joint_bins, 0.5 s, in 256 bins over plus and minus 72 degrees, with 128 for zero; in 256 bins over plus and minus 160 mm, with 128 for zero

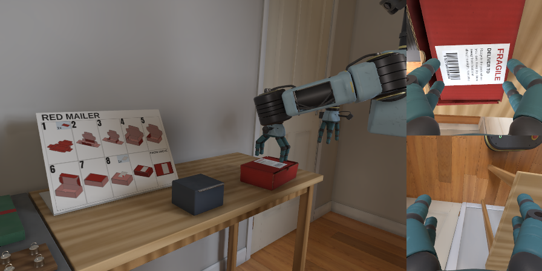R joints 94 88 -102 135 84 -84 -43, 338 -308 141, 0 0 -100, 0 100 0, 112, tips 19 -66 131, 19 66 131, -19 67 131, -19 -66 131. L joints 69 22 -81 96 68 -92 -107, 453 30 96, 6 0 -100, 100 2 6, 90, tips 19 52 131, 19 -54 131, -19 -54 131, -19 52 131. Torso joints 671. Base. Camera -44 1030 361, 64 -74 -18, -75 -66 4

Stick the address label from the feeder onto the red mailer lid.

128 128 128 128 128 128 128 255 128 128 128 128 128 128 128 128 128 128 128 128 133 133 134 135 135 120 129 217 128 132 128 128 124 128 128 125 128 128 132 128 128 128 128 128
